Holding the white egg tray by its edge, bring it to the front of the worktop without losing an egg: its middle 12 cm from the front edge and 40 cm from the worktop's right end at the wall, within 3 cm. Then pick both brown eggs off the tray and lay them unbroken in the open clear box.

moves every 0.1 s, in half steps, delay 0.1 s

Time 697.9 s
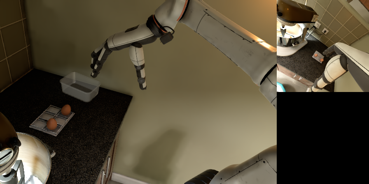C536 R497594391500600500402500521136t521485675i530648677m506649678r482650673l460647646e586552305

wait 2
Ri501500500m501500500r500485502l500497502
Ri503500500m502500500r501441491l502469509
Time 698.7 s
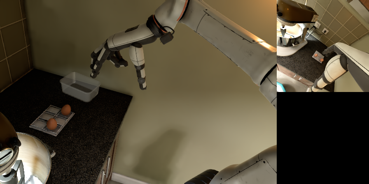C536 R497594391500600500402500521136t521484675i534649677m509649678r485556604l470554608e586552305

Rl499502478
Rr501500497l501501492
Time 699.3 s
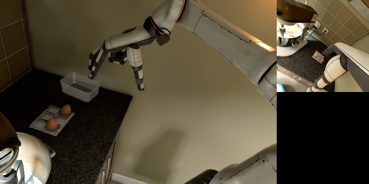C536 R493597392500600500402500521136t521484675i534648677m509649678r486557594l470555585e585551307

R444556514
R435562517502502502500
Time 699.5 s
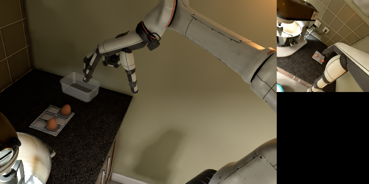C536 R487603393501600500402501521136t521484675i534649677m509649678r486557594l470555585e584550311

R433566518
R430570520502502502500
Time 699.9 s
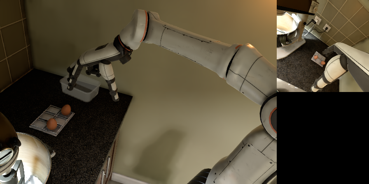C536 R472619398501600500402501522136t521484675i534649677m509649678r486557594l470555585e577549321

R431566518
R431568518501502504500
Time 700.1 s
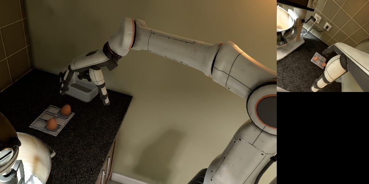C536 R466624399501600500403501522136t521484675i534649677m509649678r486557594l470555585e574549324

R430570520
R431568518
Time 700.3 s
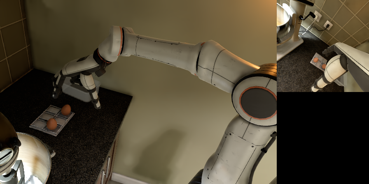C536 R457634401500600499403501523136t521484675i534649677m509649678r486557594l470555585e566549332

R431568518
R430568520503502505500
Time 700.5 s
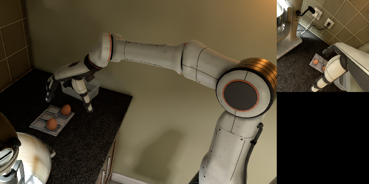C536 R449641403500600499403501523136t521484675i534649677m509649678r486557594l470555585e559551337

R433566518
R431566518501502504500
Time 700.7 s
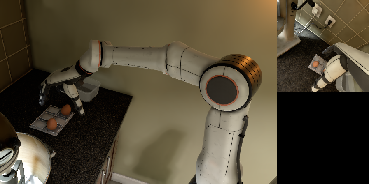C536 R441649405500600500403500523136t521484675i534649677m509649678r486557594l470555585e552553342

R435562517
R444556514502502502500
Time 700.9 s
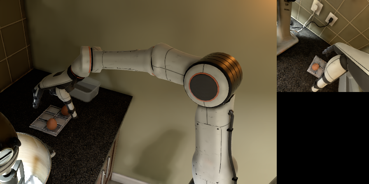C536 R434656407500600499403500524136t521484675i534649677m509649678r486557594l470555585e545556346

R457540511
R470528508503502505500
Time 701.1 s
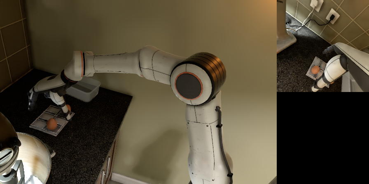C536 R429662408500600499403500524136t521484675i534649677m509649678r486557594l470555585e540559349

R485512505
hold
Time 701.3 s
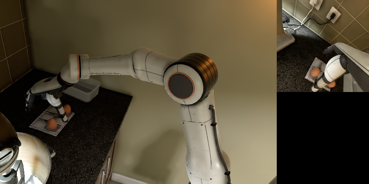C536 R426663409499600500403499525136t521484675i534649677m509649678r486557594l470555585e539560350

hold
hold
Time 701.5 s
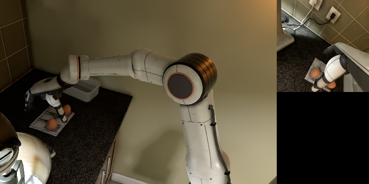C536 R426663409498600501403498525136t521484675i534649677m509649678r486557594l470555585e539560350

R502500500
R500502500
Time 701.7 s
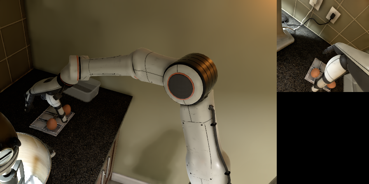C536 R426663409498600501403498525136t521484675i534649677m509649678r486557594l470555585e539560350

R494512499
R491524496
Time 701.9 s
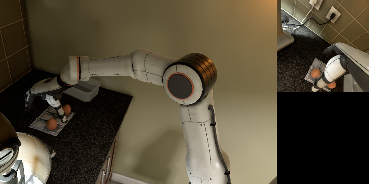C536 R426665409498600501403498525136t521484675i534649677m509649678r486557594l470555585e538560351

R491540496
R493552496
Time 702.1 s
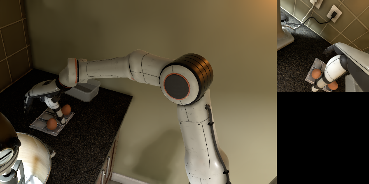C536 R424669409498600501403498525136t521484675i534649677m509649678r486557594l470555585e536561352

R496558499
R500554500
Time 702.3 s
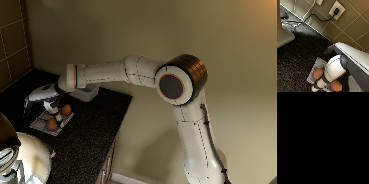C536 R424676409499600500403499525136t521484675i534649677m509649678r486557594l470555585e533563353

R502542498
R502530498
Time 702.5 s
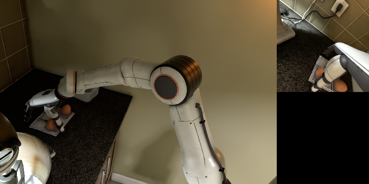C536 R424681409498600500403498525136t521484675i534649677m509649678r486557594l470555585e532565354

R502516498
hold
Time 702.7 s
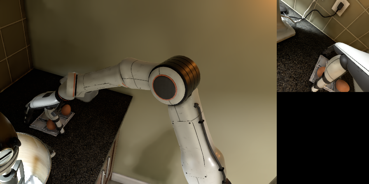C536 R423682409497600501403497525136t521484675i534649677m509648678r486557594l470555585e532565355

R502508498498500498500
R502506498t500504501i500494501m500496500
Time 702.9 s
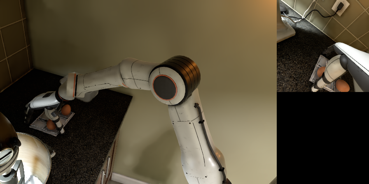C536 R423682409498600501403497525136t521484675i534649677m509648678r486557594l470555585e531565355

R502504498t500509501i500488501m500490500
Rt500512502i500486501m500487501
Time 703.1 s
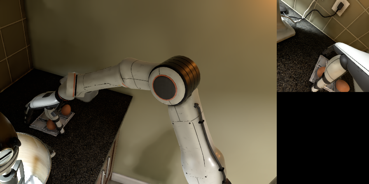C536 R423682409498600501403498525136t521485675i534642678m509647677r486557594l470555585e531565355

Rt500512502i500495500m500487501
Rt500509501i500496500m500494501
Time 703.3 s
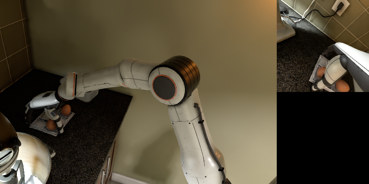C536 R423681409498600501403498525126t521490676i534635678m509640678r486557594l470555585e531565355

Rt500503501i500501500m500494500
R505504497t500504501m500499500
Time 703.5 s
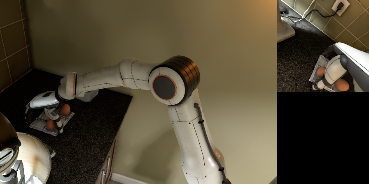C536 R423681409498600501403498525125t521491676i534635678m509639678r486557594l470555585e531565355

Rt500509502i500498500m500496500r500501498l501500498
Rr500501496l501501496
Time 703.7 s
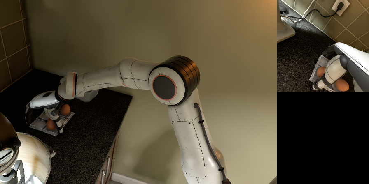C536 R423681409498600501403498525124t521492676i534636678m509638677r486557593l470555585e532565355

R502504498m500496501r500500496
Rt501509502i500497501r500500496l500500496
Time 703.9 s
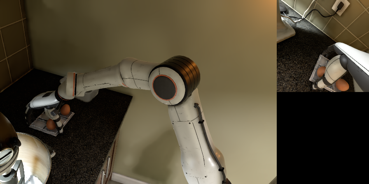C536 R423681409498600501403498525123t521492676i534636678m509638677r486557591l470556582e532565355

Ri500496501r500501497l500501497
hold
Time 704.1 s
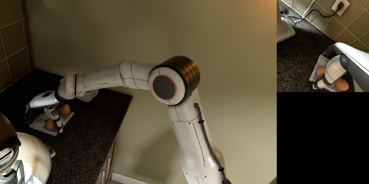C536 R423681409498600501403498525122t521493677i534636678m509637678r486557588l470556580e531565355

R505504497
R509500496
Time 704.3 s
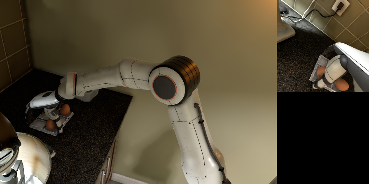C536 R423681409498600501403498525122t521493677i534636678m509637678r486558587l470557579e532565355

R514496491
R523496487
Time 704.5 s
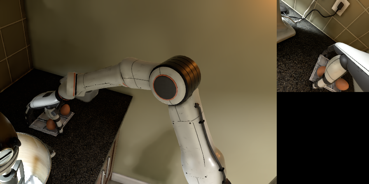C536 R425681408498600501403498525121t521494677i534636678m509637678r486558587l470557579e532564354

R530494482
R537494479i499495501m500496500r500501498l501500499
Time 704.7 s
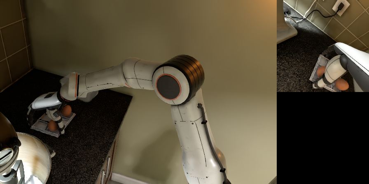C536 R428681406498600501403498525120t521494677i534636678m509636678r486558587l470557579e535562352

R544496477t500508501i499494501l500500498
R549498472t500509501m500496500r500501497l500501497
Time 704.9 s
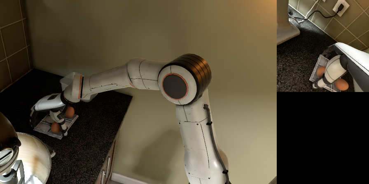C536 R432681404498600501403498525120t521494677i534635678m509636678r486559586l470557578e538560350

R554498469t500510501i500494501m500495500r499501497
R556498469t501511502i500493501r499501497l500501498
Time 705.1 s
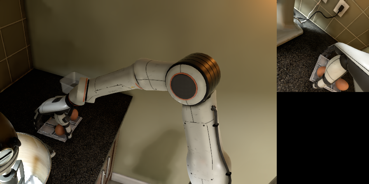C536 R438680401498600501403498525120t521495677i534635678m509636678r486559584l469558576e542557348

R556498469t501512502m500494500r499501497l500501498
R555500471
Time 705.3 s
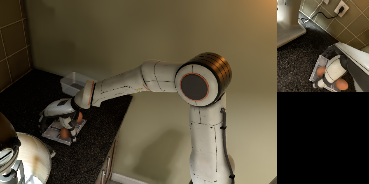C536 R444680397498600501403497525118t521496677i534635679m509635678r485560582l469559575e546555345

R556502469t501511501i499493500r500501497l501501498
R556502469
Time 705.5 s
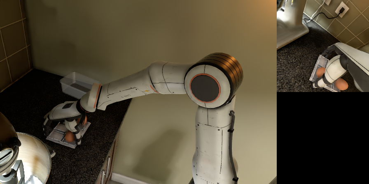C536 R450680394498600501403497525118t521496677i534635678m509635678r485560581l469559574e551553342

R553502471
R549502474
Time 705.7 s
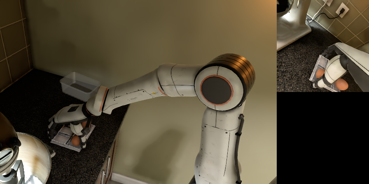C536 R456680391498600501403497525117t521496677i534634678m509635678r486560580l469560573e555552339

R544502475
R537502479
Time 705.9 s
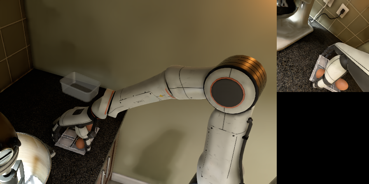C536 R461680388498600501403497525117t521496677i533634678m509635678r486560580l469560573e559551336

R528502484
R521504490
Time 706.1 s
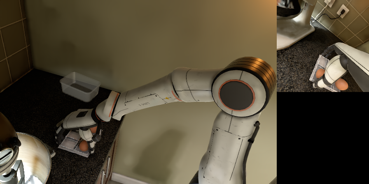C536 R464680386498600501403497525117t521496677i533634678m509635678r486560580l469560573e561550334

R514506493t501508501i500495501m500496500
Rt500502500i500499500m500499500
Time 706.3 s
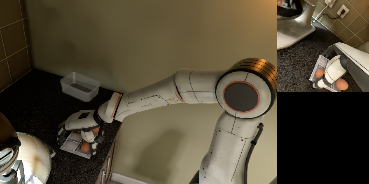C536 R465680386498600501403497525118t521496677i534635678m509635678r486560580l469560573e562550334

R504504499t500499500i500501500m500501500l500500501
Rt500498500i500501500m500501500l500500501
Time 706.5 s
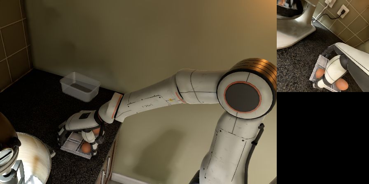C536 R465680386498600501403498525120t521495677i534636678m509637678r486560580l469560573e562550333

R502504498t500498500i500501500m500502500l501500500
Rt500498500i500502500m500502500l501500500
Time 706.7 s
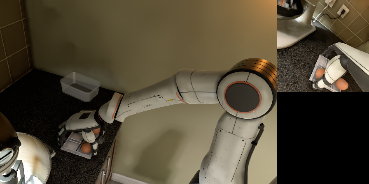C536 R466681386498600501403498525122t521494677i534637678m509638678r486561580l469560573e562550333

Rt500494499i500508500m500507500r500499502l501499502
Rt501492499i499506501m500508500l501497504
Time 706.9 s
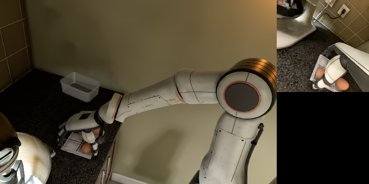C536 R466681385498600501403498525127t521492676i534640678m509640678r486560580l469559573e562550334

Rt501492498i500503501r500498509l502496505
Rt501496499i500502500r500498506l501498506
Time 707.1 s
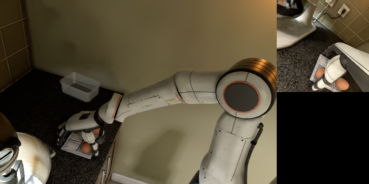C536 R466681385499600501403498525136t521486676i533644678m509646678r486559584l469557577e562550334

Rt500499500r500499504
Rt500502501r500500503l500500505
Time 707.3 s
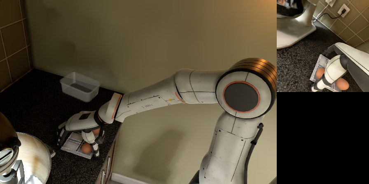C536 R466681385499600501403498525136t521484675i534646678m509646678r486558588l470556580e562550334

Rr500501504l500500503
Rr500500503
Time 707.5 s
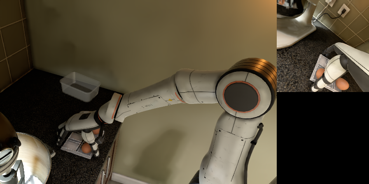C536 R466681385499600501403498525136t521486676i534646678m509646678r486558590l469556583e562550334

Rr500500503l501500502
hold
Rr500499502
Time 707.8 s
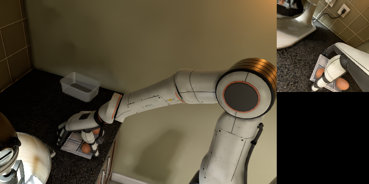C536 R466681385499600501403498525136t521486676i534646678m509646678r486558593l470556584e562550334

R502496500
R502486500
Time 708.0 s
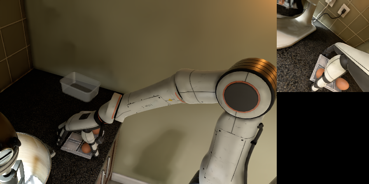C536 R466681385499600501403498525136t521486676i534646678m509646678r486557593l470556585e562550334

R502476500t500505501i500497500m500496500
R504476499t500511501i500491500m500491500
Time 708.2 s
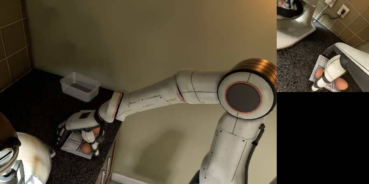C536 R466678386498600500403498525136t522488676i534645678m509646678r486557594l470556585e564550332

R508484500500498500500t500513500i500488500m500488500
R511492498500496500500t500511500i500489500m500488500
